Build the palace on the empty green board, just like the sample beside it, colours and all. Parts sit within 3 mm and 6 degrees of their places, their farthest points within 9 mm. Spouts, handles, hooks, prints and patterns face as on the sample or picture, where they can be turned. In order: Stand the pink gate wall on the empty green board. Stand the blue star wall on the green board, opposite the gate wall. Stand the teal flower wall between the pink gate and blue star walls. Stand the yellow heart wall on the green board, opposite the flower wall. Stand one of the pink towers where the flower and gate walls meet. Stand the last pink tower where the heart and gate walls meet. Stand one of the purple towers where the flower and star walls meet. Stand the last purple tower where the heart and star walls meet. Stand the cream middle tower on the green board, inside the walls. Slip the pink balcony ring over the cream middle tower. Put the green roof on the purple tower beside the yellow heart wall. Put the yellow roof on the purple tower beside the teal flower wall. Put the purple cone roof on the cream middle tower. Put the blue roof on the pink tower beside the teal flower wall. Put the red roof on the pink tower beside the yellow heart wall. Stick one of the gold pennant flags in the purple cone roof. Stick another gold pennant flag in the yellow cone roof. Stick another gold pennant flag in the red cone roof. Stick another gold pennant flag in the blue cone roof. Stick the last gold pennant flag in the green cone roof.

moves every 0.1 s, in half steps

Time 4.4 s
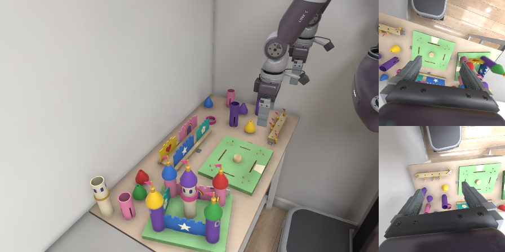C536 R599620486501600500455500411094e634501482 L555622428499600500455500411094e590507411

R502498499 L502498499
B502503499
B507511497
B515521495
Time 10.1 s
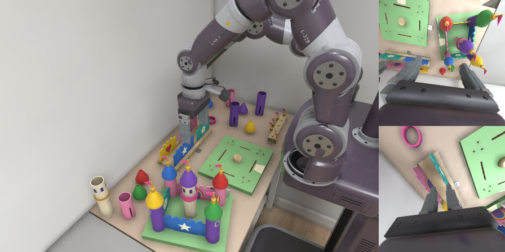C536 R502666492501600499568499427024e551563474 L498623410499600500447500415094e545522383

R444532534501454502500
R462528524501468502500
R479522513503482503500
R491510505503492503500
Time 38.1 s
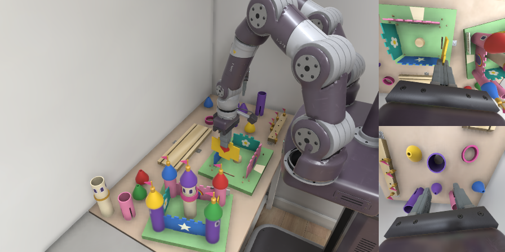C536 R551661534500600499405500532055e580550499 L526659434500600500439500421003e543538408

R495512603502560499500 L525562485500482500500
R495516599503558501500 L516566490500490500500
R495524584503550501500 L510554492500494500500
R497528565503540501500 L505538496
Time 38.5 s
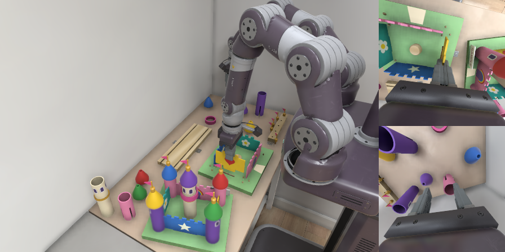C536 R550665555500600499426501568055e580564510 L530672432500600499447499415003e540548415

R499528540503524501500 L501518497
R498526520502512499500 L501504496
R498516507
R500506500503502501500
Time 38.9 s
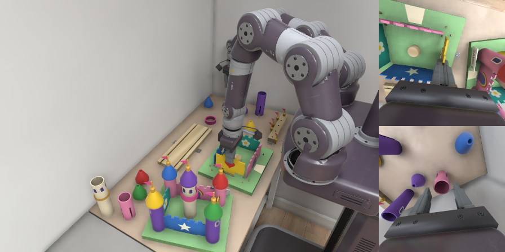C536 R550671561500600499435501576055e580572514 L530675431500600499447499415003e540550416

hold
hold
hold
hold
R499496496
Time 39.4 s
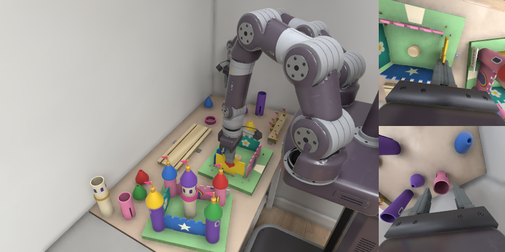C536 R550671561500600500436500577055e580572514 L530675431500600499447499415003e540550416

R498496494 L499500496
hold
hold
hold
L502500499
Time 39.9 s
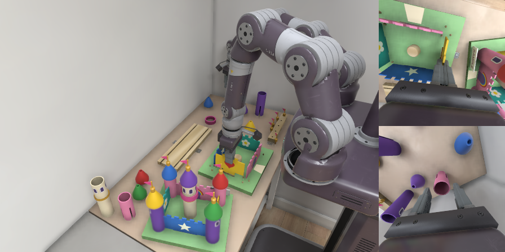C536 R550671561500600500436500577055e580571513 L530675431500600499447499415003e539550416

L500502500
L500504500
L500508500502500499500
L501510497
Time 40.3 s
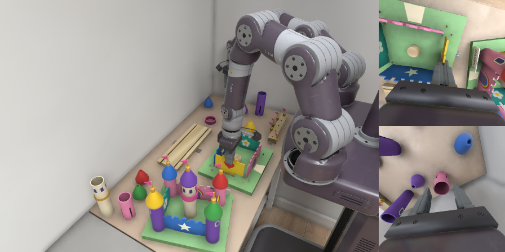C536 R550671561500600500436500577055e580571513 L530676432500600500447500415003e539551417

L501510497
L501510497
L501510497
L501510497
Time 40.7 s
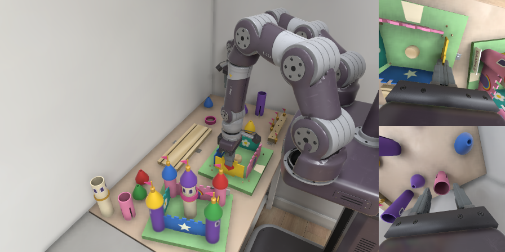C536 R550671561500600500436500577055e580571513 L530679432500600500447500415003e538553418

L501512497
L501512497
L501510497
hold
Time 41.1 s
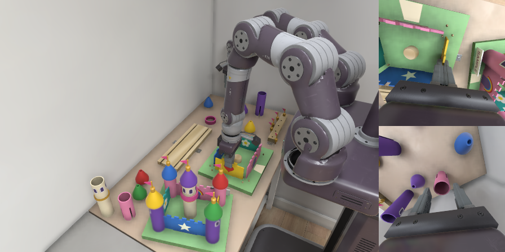C536 R550671561499600500436500577055e580571513 L530680432500600500447500415003e538555418

L501498497
hold
hold
hold
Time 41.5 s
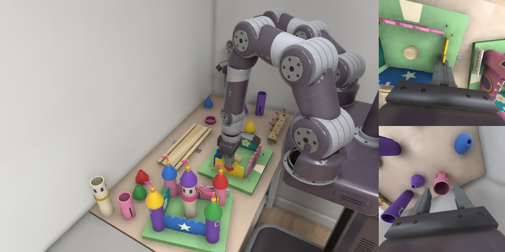C536 R550671561500600500436500577055e580572513 L530680432500600500447500415003e538555418

hold
hold
R501510497
R499522498
R499528498
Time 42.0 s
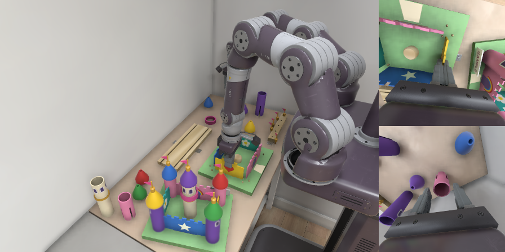C536 R549673561500600500436500577055e579574514 L530680432500600500447500415003e538555418

R501526496
R501520496
R501514497
hold
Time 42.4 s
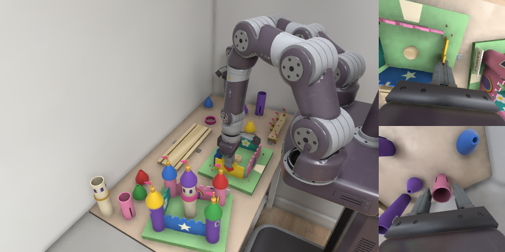C536 R549679561500600500436500577055e579577515 L530680432500600500447500415003e538555418

R501500497
hold
R501498497500500500485 L502498499500500500521
hold
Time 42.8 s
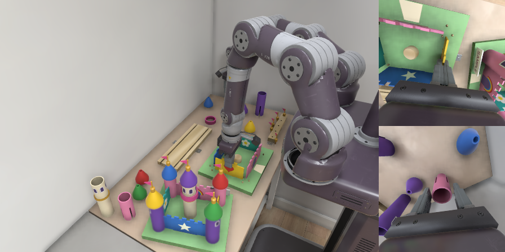C536 R549679561500600500436500577053e579578515 L530680432500600500447500415010e538555418

hold
L501500497
hold
hold
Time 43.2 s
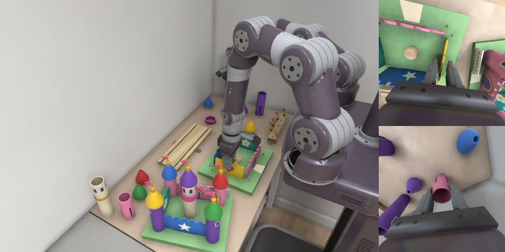C536 R550679561499600500436500577042e579578515 L530680432500600500447500415024e538555419

R501472497 L501478497
R501446496 L499458498
R506428487 L489456504501498502500
R514426474500502500500 L473462509500496500531
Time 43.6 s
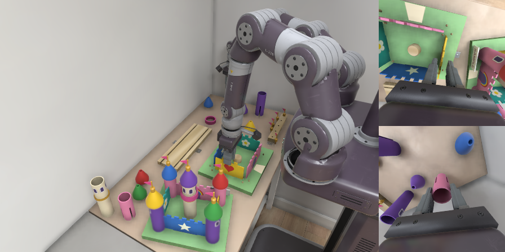C536 R550670560499600500436499577042e580570513 L529674432499600500448500415024e539549416

R525436456500504500500 L444470523500492500500
R535452435500506500500 L419476536500490500500
R543468416499508498500 L403482537500488500500
R547478402497508499500 L397486533500486500500
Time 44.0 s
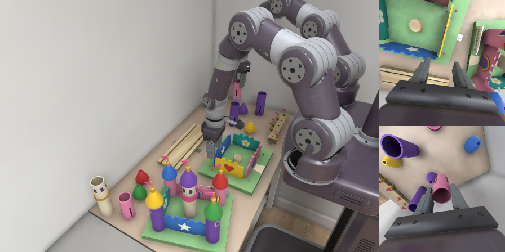C536 R557659548499600501439499579042e584552505 L513668439500600500454500411055e533549414

R546484393497508499500 L395490525501484502500
R541488391497510499500 L392492518501484502500
R536490388497510499500 L391494508501484502500
R532490388498510501500 L389494497501482502500
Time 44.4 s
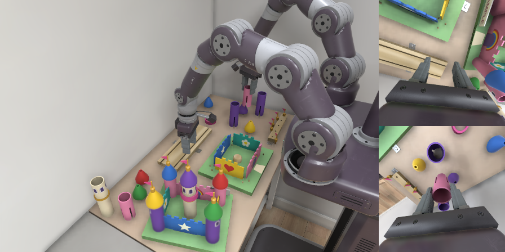C536 R565656525499600501444499583042e588540493 L490667444501600500465500406055e522556413

R527488387498510501500 L390494482501480502500
R525488386497510499500 L396496468501480502500
R518490386497508499500 L403496451501480502500
R512490386498508501500 L409496438501480504500
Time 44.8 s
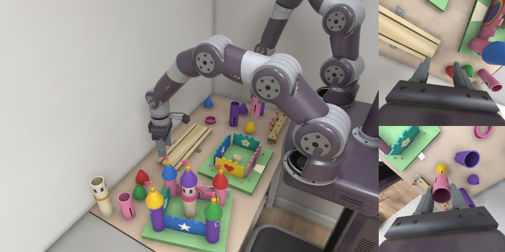C536 R570654501499600501450499587042e590532480 L467666438501600500479500402055e510564408

R507490384498510501500 L417494425501482504500
R505490384497510499500 L429494414501482502500
R501492384497508499500 L439496409498482501500
R493494386498508501500 L446498404499484503500
